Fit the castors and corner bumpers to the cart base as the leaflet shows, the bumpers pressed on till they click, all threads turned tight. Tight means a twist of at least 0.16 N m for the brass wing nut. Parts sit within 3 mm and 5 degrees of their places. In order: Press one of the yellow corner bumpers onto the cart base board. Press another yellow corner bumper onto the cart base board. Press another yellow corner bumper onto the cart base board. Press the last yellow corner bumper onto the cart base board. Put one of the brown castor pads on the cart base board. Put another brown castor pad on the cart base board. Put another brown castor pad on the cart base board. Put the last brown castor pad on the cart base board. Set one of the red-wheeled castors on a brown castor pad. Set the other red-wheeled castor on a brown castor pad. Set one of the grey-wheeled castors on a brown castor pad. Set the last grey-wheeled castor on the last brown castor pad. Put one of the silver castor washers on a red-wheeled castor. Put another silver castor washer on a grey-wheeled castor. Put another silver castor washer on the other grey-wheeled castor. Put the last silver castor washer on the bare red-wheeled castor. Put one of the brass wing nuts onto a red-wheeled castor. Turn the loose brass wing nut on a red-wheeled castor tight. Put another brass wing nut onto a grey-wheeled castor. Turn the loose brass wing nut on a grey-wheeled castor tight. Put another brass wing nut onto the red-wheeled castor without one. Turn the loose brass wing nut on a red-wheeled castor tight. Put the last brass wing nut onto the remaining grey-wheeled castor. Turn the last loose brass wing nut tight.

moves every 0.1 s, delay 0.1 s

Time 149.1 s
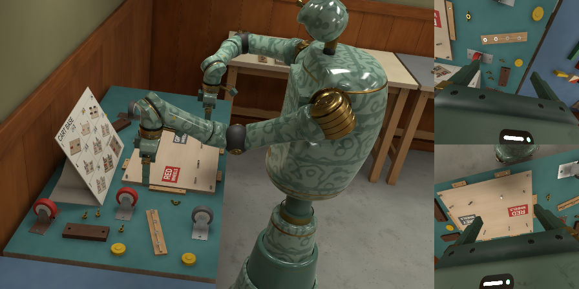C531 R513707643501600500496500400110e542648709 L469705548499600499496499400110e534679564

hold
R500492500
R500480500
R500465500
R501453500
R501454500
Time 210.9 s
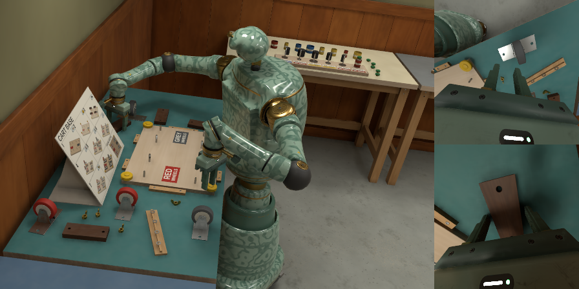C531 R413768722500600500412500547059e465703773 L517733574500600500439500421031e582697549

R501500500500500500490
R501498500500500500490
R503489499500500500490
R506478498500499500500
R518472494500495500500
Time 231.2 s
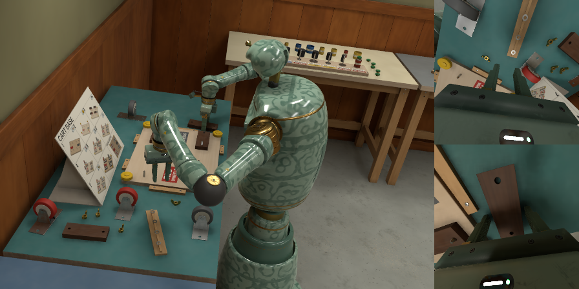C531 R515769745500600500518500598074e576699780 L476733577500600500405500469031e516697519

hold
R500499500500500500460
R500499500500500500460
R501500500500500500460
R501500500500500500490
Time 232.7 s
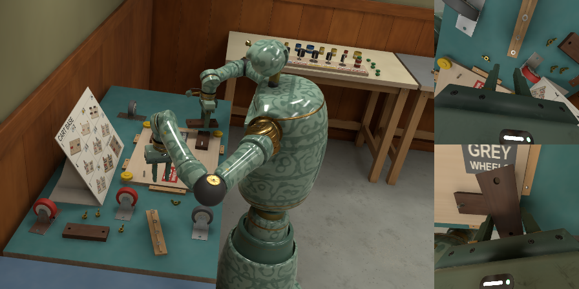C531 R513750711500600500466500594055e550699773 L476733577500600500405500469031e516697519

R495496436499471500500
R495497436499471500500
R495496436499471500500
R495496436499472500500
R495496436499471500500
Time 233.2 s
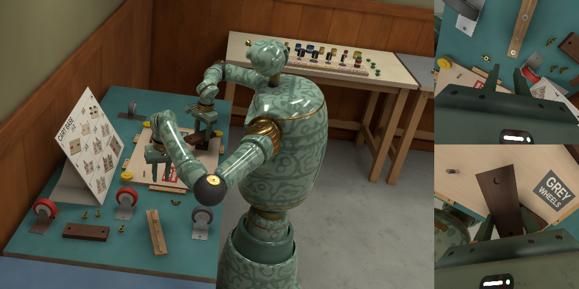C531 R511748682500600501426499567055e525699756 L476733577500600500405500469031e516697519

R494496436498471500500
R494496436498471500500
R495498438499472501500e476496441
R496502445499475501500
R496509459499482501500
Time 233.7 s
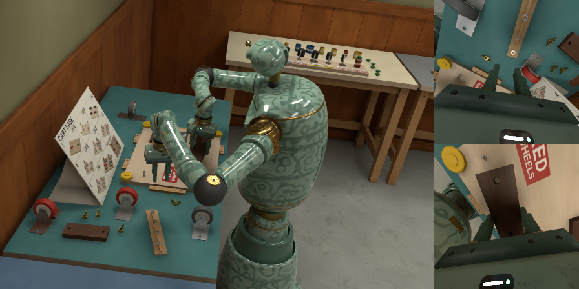C531 R509747649500600501402500521055e507695724 L476733577500600500405500469031e516697519

R497512475499489500500
R498511488499495500500
R499508496
R500503499499500500500
hold
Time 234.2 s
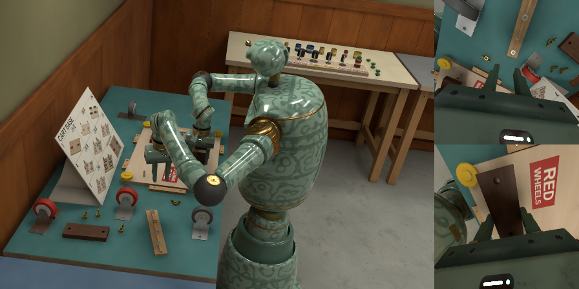C531 R508752639500600500400500507055e505697712 L476733577500600500405500469031e516697519

hold
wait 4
R502502501500499500500
R502504502
R502508502
R501512501
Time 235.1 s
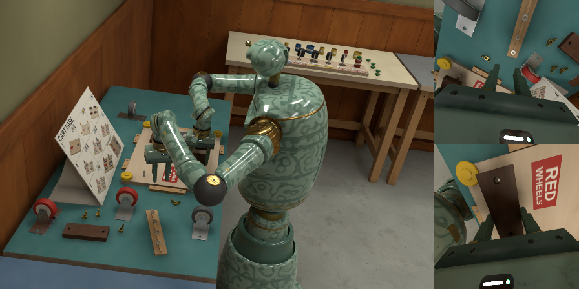C531 R509753640500600500400500506055e505698712 L476733577500600500405500469031e516697519

R500520500
R500525500
R501518500
R501506500
hold
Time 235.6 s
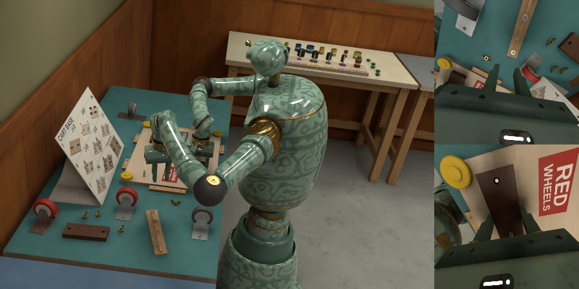C531 R509763640500600500400500506055e506703712 L476733577500600500405500469031e516697519

hold
R501503500
R501507500
R501506500
R501502500500500500513
hold
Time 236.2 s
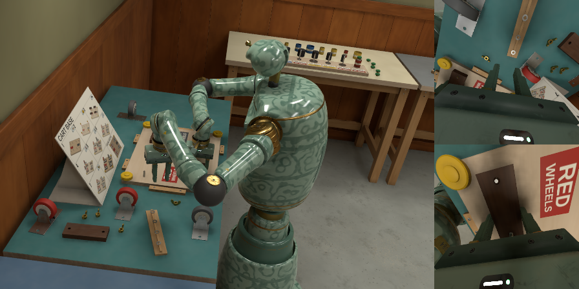C531 R509764640500600500400500506055e506704712 L476733577500600500405500469031e516697519

hold
hold
hold
hold
R500487501 L489505494500493500500
R500474502 L476510486500485500517
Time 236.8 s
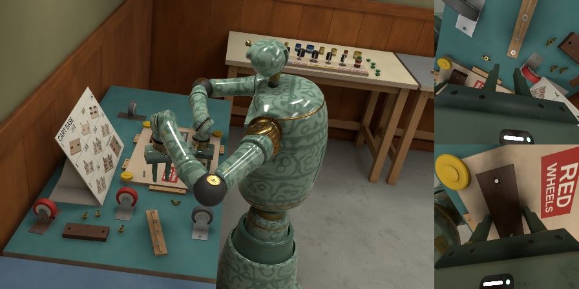C531 R509764640500600500400500506068e506704713 L476733577500600500405500468031e516697519

R500468509e499483510 L463516479500477500500
R501471520 L454520474500471500517
R502476538 L449523472500468500500
R503481552 L448523470499468501510
R503485561 L448523470499467501500
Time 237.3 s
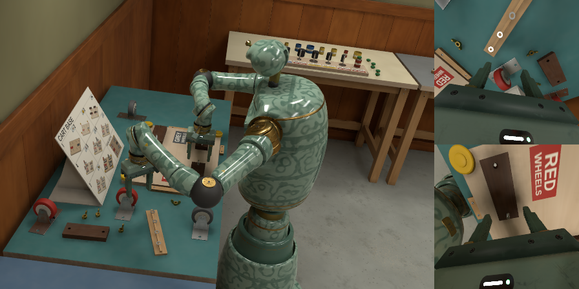C531 R509751649500600500400500506068e507696722 L457742565501600501426501433064e513701522

R503488564 L447523470499467501500
R504490564e536491560 L448523471499467501500
R504489565501500500500e542490556 L449522472499468501500
R504489564e547489551 L459518477499474502500
R504489565 L469513482499481502500
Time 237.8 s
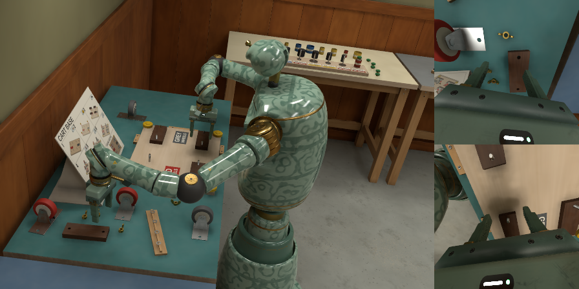C531 R510743684500600499400500506068e528689759 L428755547502600501481501402074e497707538

R504489566 L480508488499488502500
R504490565502499500500 L489504494499493501500
R504490564 L495501497
R504489564 L498500499
R504489564
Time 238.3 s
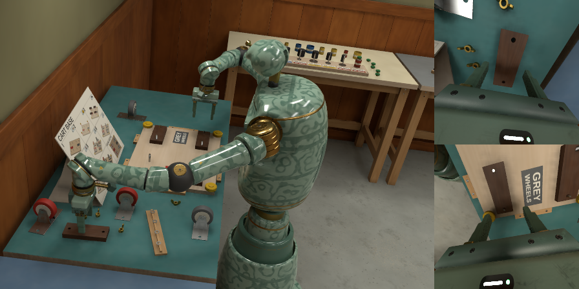C531 R510738715499600499400500505068e552685775 L421759543501600501497501400074e493706545

R504490562
R504492550
R502494536
R501497520
hold
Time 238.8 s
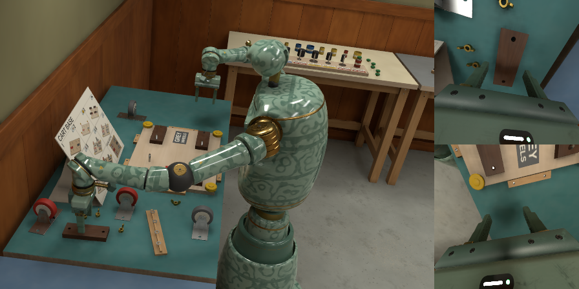C531 R511733743499600499400499505068e574685781 L420758543500600500497500400074e493706545

R500500501
hold
L501501500500499500506
L502512499500498500500
L503522498500498500500
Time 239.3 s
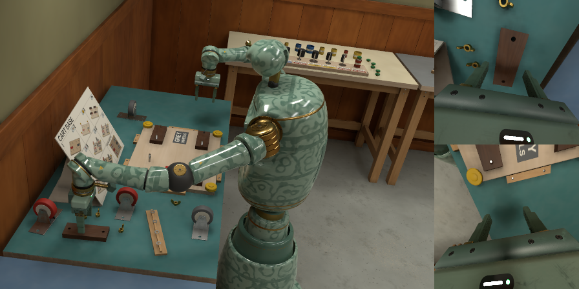C531 R511733744500600499400500505068e574685781 L420759543500600500497500400076e493706544

L503523499
L501517500
L501509500
hold
hold
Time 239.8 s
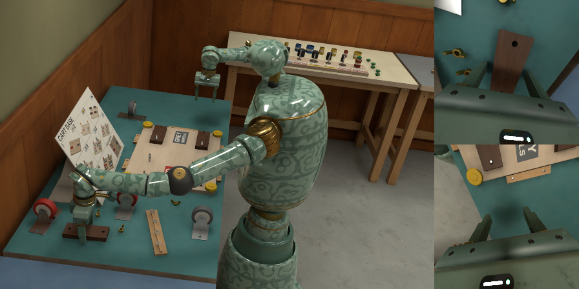C531 R511733744500600499400500505068e574685781 L421768542500600500499500400080e493710545

hold
hold
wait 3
L500499500500500500460
L500499500500500500460
L501499500500500501460
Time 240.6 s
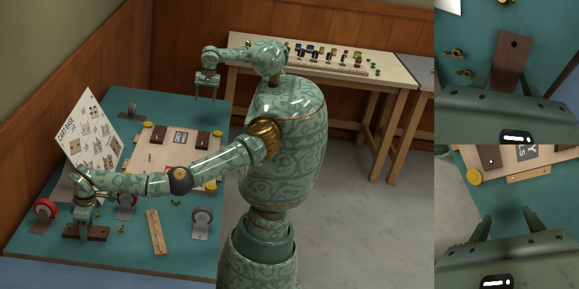C531 R511733744500600499400500505068e574685781 L421768542500600500499500400055e493710545

L501499500500500501490
L501492500500500500490
L501478501500500500490
L504464506500503500500
L511454514500508500500
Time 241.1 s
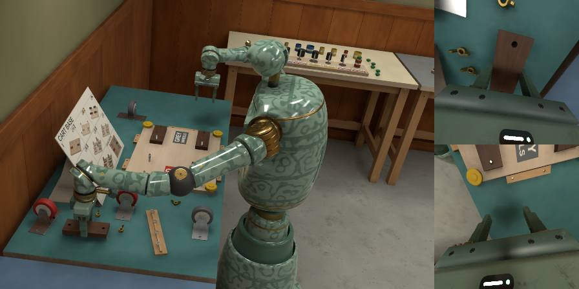C531 R511733744500600499400500505068e574685781 L422762542500600500499500400055e494709543

L519453524500514500500
L526460536500519499500
L531471546501524499500
L533481551501527499500
L534489555501528499500
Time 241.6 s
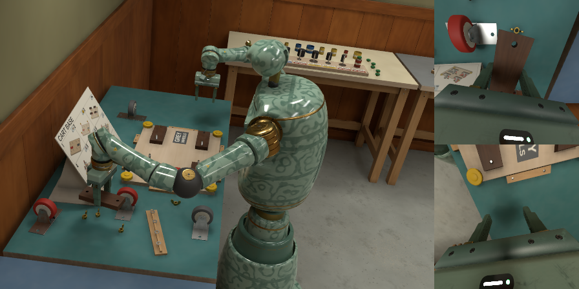C531 R511733744500600499400500505068e574685781 L435742563499600500462499408055e500704534

L533496557500528499500
L530500559501529499500
L528503560501529499500
L525504561501529499500
L523503562500529500500e483511532
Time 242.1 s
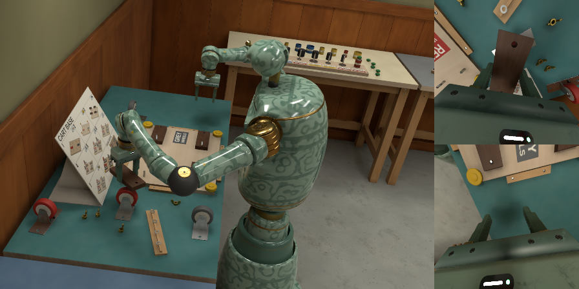C531 R511733744500600499400500505068e574685781 L448742591500600500424500435055e497705538

L521503562501529500500
L519503563501528500500
L516504563501528500500
L514505562500528500500e487512553
L510509554500524500500
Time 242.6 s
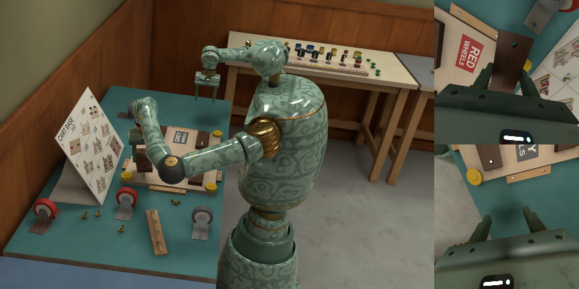C531 R511733744500600500400500505068e574685781 L456745624500600500402500482055e487709559

L507514541501518500500
L504515525501511500500
R501499499 L502512511501505500500
L501507503
L500503500
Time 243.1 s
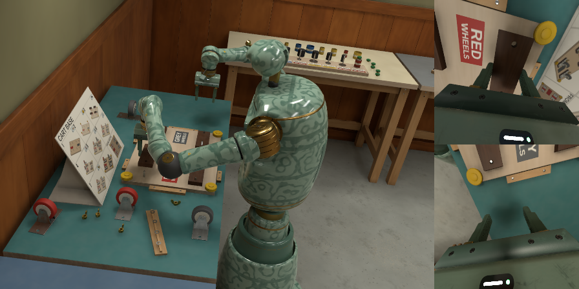C531 R511733744500600499400500505068e574685781 L458751640500600500400500506055e485717576

hold
hold
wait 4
L499501497
L497503495
L498507496
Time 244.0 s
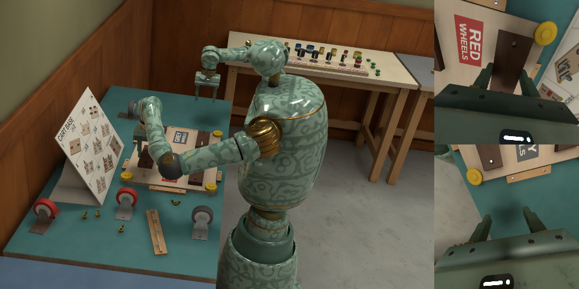C531 R511733744500600499400500505068e574685781 L458752639500600500400500506055e486718576

L499511498
L500519500e508518503
L501525500500500501500
L501518500
hold
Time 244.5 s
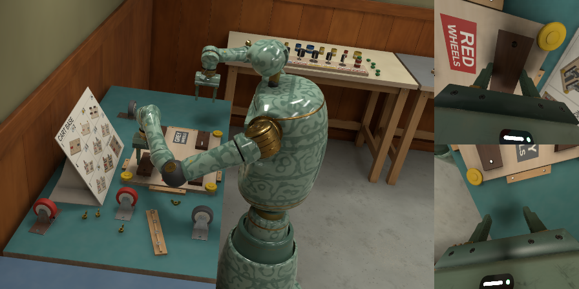C531 R511733744500600499400500505068e574685781 L457762639500600500400500506055e489726576

hold
hold
L500503500
L500507500
L501506500
L501501500500500500513
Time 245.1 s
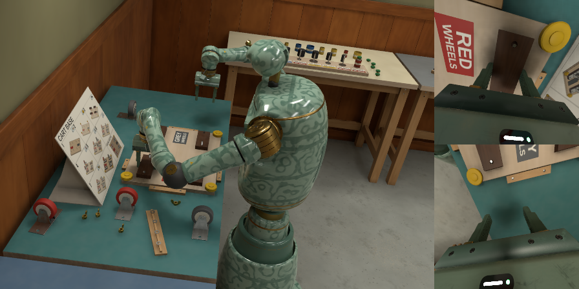C531 R511733744500600499400500505068e574685781 L457764639500600500400500506055e490727577

hold
hold
hold
hold
hold
L500488499
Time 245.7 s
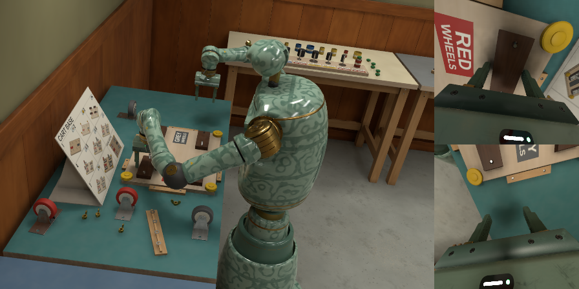C531 R511733744500600499400500505068e574685781 L457764639500600500400500506068e490727577

L500476498500499500500
L499470492500494500500
L497470483500487500500
L494474470500478500500e495478472
L492480460500470499497e500480465
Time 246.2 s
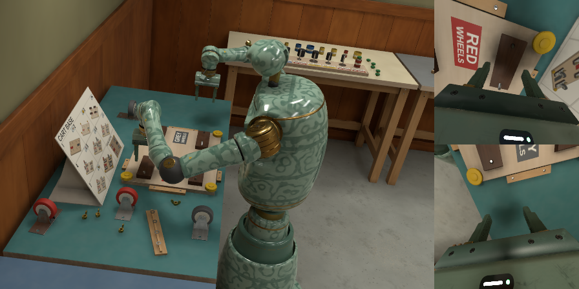C531 R511733744500600499400500505068e574685781 L457753635499600500400499496068e486718572

L491485454500466499500e504481460
L491487453500465499500e507481460
L492490454499465499500e509484463
L491490454499465500500
L491490454499465500500
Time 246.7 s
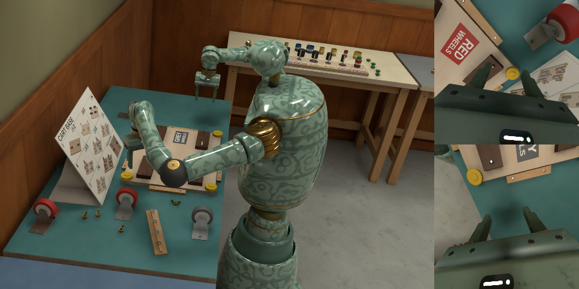C531 R511733744500600499400500505068e574685781 L453745612500600500420500440065e489709552

L491489454500465500500
L491491454500465500500
L492494456500467500500
L494501465500474500500
L495507475500481500500
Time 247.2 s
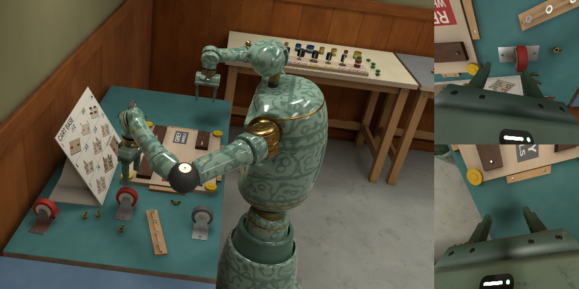C531 R511733744500600499400500505068e574685781 L449740586499600501477500403065e499700534

L497509486499490499500
L499508494499496500500
hold
L501501499500500500500
hold
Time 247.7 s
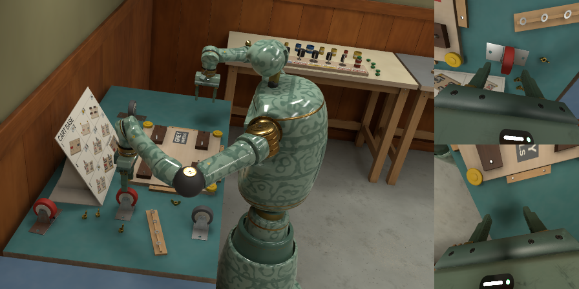C531 R511733744500600499400500505068e574685781 L448744581500600500490500400065e501701532

L500500500
hold
hold
hold
L500509500500498500500
L500520500500496500500e503512500
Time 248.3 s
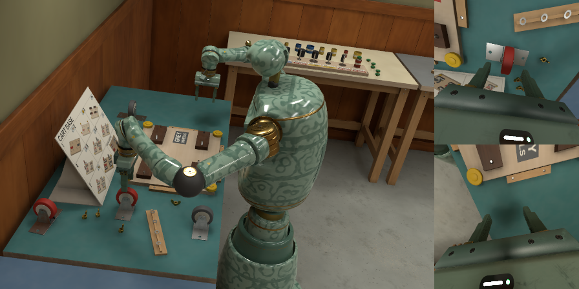C531 R511733744500600499400500505068e574685781 L448744581500600500490500400065e501702533

L500527500e504517501
L501528500
L501528499
L501527499
L500521500
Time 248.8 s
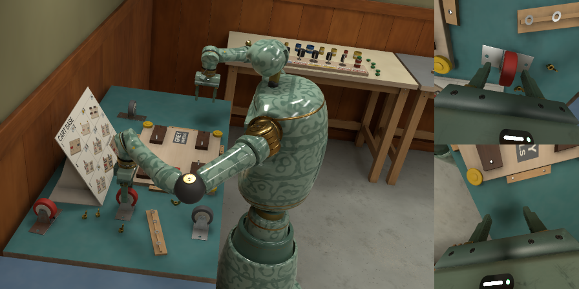C531 R511733744500600499400500505068e574685781 L447757580500600500494500400065e502708533

L500514500
L500507500
L501502500
hold
hold
L500499500500500500460
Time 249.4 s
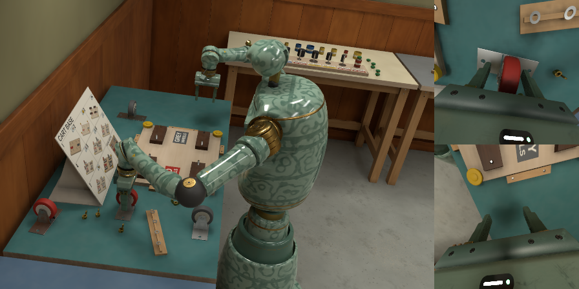C531 R511733744500600499400500505068e574685781 L447764580500600500493500400065e503711534

L500499500500500500460
L500500500500500500460
L501500500500500500490
L501498500500500500490
L501488502500500500490
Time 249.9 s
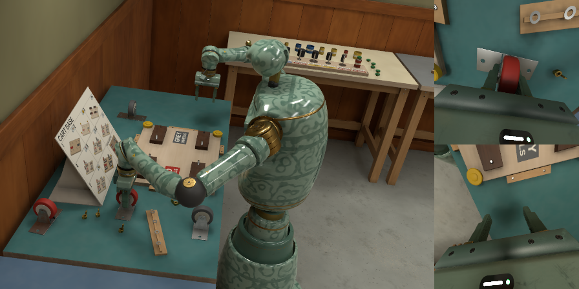C531 R511733744500600499400500505068e574685781 L447764580500600500493500400032e503711534

L501476507
L505470521
L508470537
L511475551500500500500
L512480560
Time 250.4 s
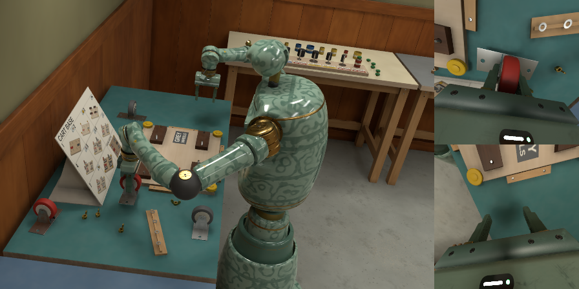C531 R511733744500600499400500505068e574685781 L449752592500600500494500400032e498707537

L513484564
L514484564e477494544
L514485563
L513488561501499500500
L511496550
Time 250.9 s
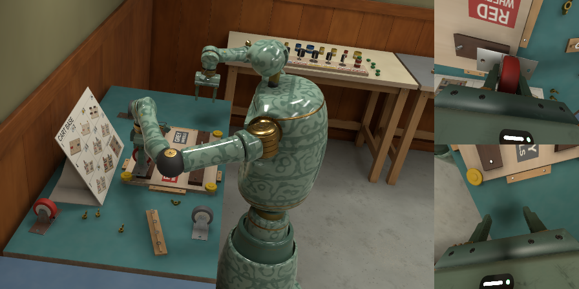C531 R511733744500600499400500505068e574685781 L456744629500600500494500400032e483701563

L508503537
L504507520
L502508508
L501505501
hold
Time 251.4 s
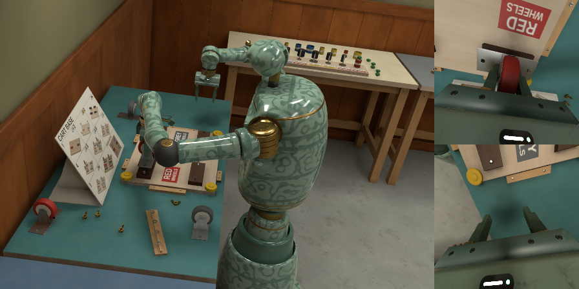C531 R511733744500600499400500505068e574685781 L457747639500600500495500400032e482702572

L500499499
hold
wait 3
L500501499
L499503499500501500500
L500506499e502509501
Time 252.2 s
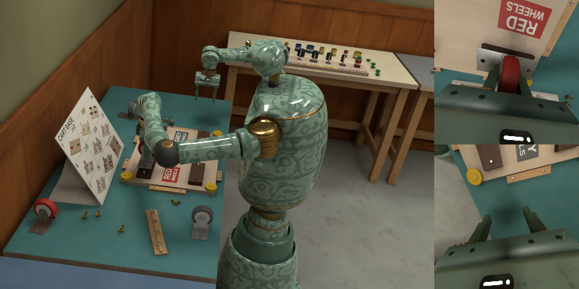C531 R511733744500600499400500505068e574685781 L457748639500600500494500400032e482703572

L501508500e502510501
L501511500
L500512500
L501510500
L501507500
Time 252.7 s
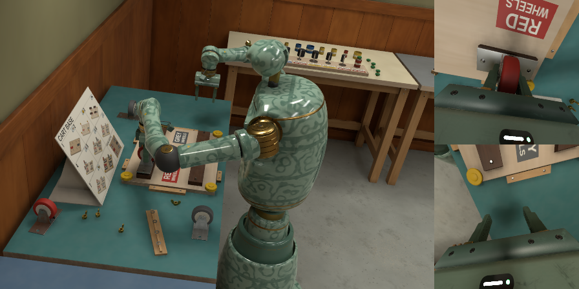C531 R511733744500600499400500505068e574685781 L457754639500600500494500400032e483708572

L500504500
hold
hold
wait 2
L500501499500500500520
hold
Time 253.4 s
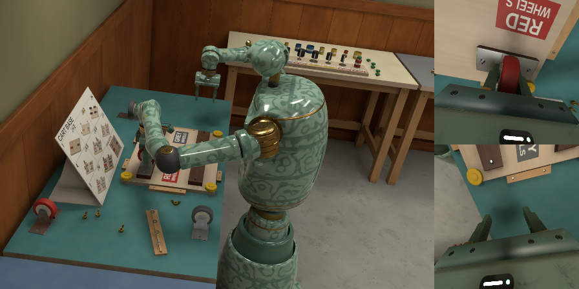C531 R511733744500600499400500505068e574685781 L457755639500600500494500400032e483709572

hold
hold
hold
hold
L501488500
L501475500
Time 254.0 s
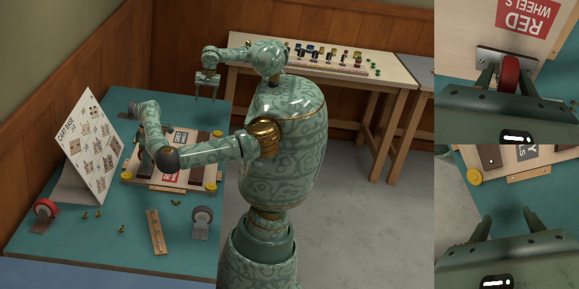C531 R511733744500600499400500505068e574685781 L457756639500600500494500400052e483709572

L500462500
L500456500
L500460499
L500470499e498481501
L500484500
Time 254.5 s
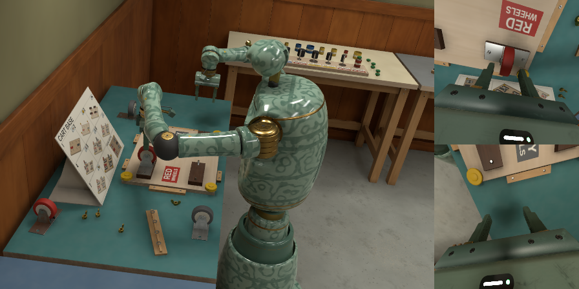C531 R511733744500600499400500505068e574685781 L457736639500600500494500400052e481696572

hold
L501500500
hold
B500500499
B503504490
B508510474
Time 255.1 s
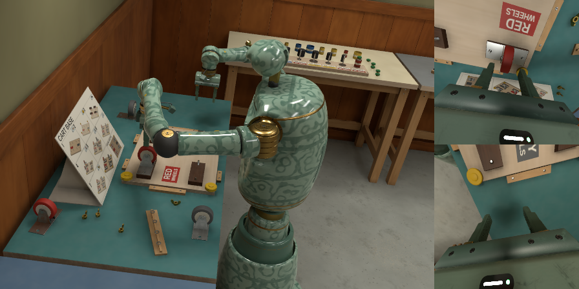C531 R511733744500600499400500506068e574685781 L457734639500600500494500400052e481694572

B513517457
B517522445
B520525436
B520525435
B518524440
